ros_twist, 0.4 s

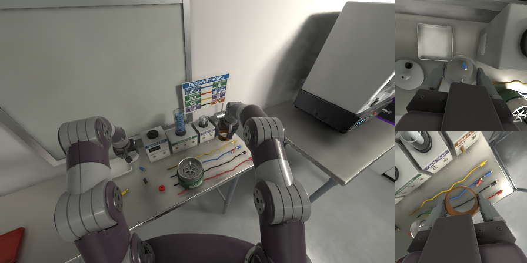R 651 -135 224, 32 3 -95, 9 -100 0, 76. L 531 390 163, 31 13 -94, 40 -92 0, 75. Base. Camera 28 3 817, 73 2 -69, 3 -100 0

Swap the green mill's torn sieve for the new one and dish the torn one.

right_twist: {linear: {x: 0.019, y: -0.025, z: 0.004}, angular: {x: 0.00, y: 0.00, z: -0.03}}
right_gripper: {position: 0.067}
left_twist: {linear: {x: -0.056, y: -0.219, z: 0.030}, angular: {x: 0.01, y: 0.01, z: -0.40}}
left_gripper: {position: 0.066}
cmd_vel: {linear: {x: 0.000, y: 0.000}, angular: {z: 0.000}}
